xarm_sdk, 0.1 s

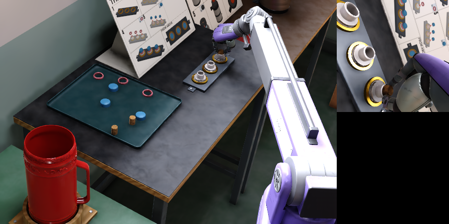R 384 -818 55, -1 -39 -92, 100 4 -3, 3, tips 15 30 122, 16 64 122, 7 33 73, -8 29 67, -17 30 59. Base. Camera 246 951 1200, 13 -76 -64, -96 -25 10
arm.set_servo_cartesian([384.2, -818.1, 55.3, -177.9, 22.8, 93.1])
arm.set_gripper_position(31)
arm.move_thumb(15.1, 29.9, 122.1)
arm.move_index(15.7, 63.9, 122.5)
arm.move_middle(7.1, 32.8, 73.1)
arm.move_ring(-7.7, 28.7, 67.0)
arm.move_little(-17.2, 30.4, 59.3)
base.move(0.0, 0.0, 0.0)

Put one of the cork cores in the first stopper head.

arm.set_servo_cartesian([385.9, -813.4, 62.7, -177.9, 22.8, 93.1])
arm.set_gripper_position(95)
arm.move_thumb(15.1, 24.4, 122.1)
arm.move_index(14.7, 69.8, 123.5)
arm.move_middle(7.1, 33.8, 75.6)
arm.move_ring(-7.7, 28.7, 69.0)
arm.move_little(-16.2, 30.8, 60.2)
base.move(0.1, -0.3, 0.0)
